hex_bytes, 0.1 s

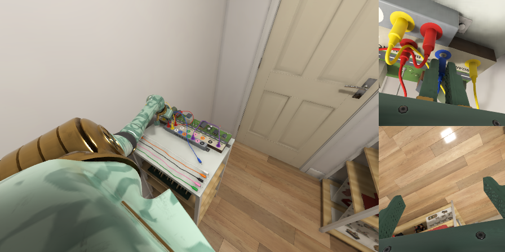R 449 201 -227, 0 100 0, -64 0 77, 110. L -134 562 693, 19 88 44, -90 -3 44, 10. Base. Head 50 42. Camera 621, 0 67 74, 100 0 0

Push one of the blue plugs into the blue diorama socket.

8008008008008008000008097FF81D800800800FF3800800800800800
